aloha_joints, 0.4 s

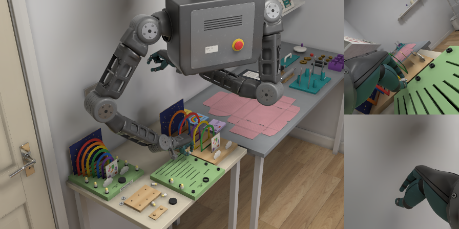R joints -20 3 -42 120 -9 -15 13, 377 131 403, 51 60 -61, 62 24 75, 11, tips 15 29 124, 15 65 126, 6 44 74, -10 40 66. L joints -12 43 -73 92 40 19 -39, 117 50 62, 26 -37 -89, -30 85 -44, 2, tips 15 -35 124, 16 -59 126, 7 -44 68, -10 -41 60. Torso joints 710. Base. Camera -1454 685 1244, 82 -29 -50, -35 -94 -3
[-0.202, 0.759, -1.275, 1.613, 0.694, 0.333, -0.673, 0.02, 0.015, -0.035, 0.124, 0.016, -0.059, 0.126, 0.007, -0.044, 0.068, -0.010, -0.041, 0.060, -0.344, 0.048, -0.733, 2.095, -0.165, -0.266, 0.219, 0.11, 0.015, 0.029, 0.124, 0.015, 0.065, 0.126, 0.006, 0.044, 0.074, -0.010, 0.040, 0.066, 0.710, 0.000, 0.000, 0.000]

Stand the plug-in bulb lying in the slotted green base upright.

[-0.087, 0.754, -1.430, 1.544, 0.373, 0.426, -0.856, 0.00, 0.016, -0.040, 0.123, 0.016, -0.055, 0.125, 0.007, -0.044, 0.068, -0.010, -0.041, 0.060, -0.343, 0.049, -0.733, 2.095, -0.164, -0.266, 0.219, 0.12, 0.015, 0.029, 0.124, 0.015, 0.065, 0.126, 0.006, 0.044, 0.074, -0.010, 0.041, 0.065, 0.710, 0.000, 0.000, 0.000]
